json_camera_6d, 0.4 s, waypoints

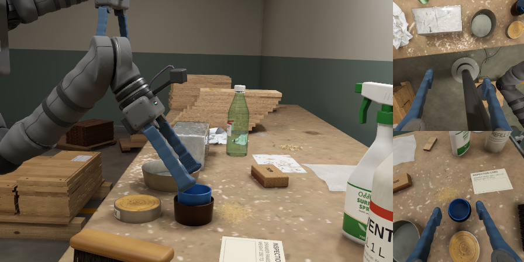R -16 77 741, 56 82 10, -10 18 -98, 90. L -219 -204 1056, -3 98 19, -32 17 -93, 124. Camera 309, 3 -98 -19
{"right": {"position": [-0.016, 0.077, 0.741], "rotation": [0.821, -0.540, -0.186, -0.100, 0.185, -0.978], "gripper": 0.090}, "left": {"position": [-0.219, -0.204, 1.056], "rotation": [0.948, 0.086, -0.306, -0.316, 0.172, -0.933], "gripper": 0.124}}

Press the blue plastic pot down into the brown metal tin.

{"right": {"position": [-0.059, 0.010, 0.734], "rotation": [0.820, -0.541, -0.188, -0.099, 0.188, -0.977], "gripper": 0.090}, "left": {"position": [-0.220, -0.204, 1.056], "rotation": [0.948, 0.086, -0.305, -0.316, 0.172, -0.933], "gripper": 0.124}}
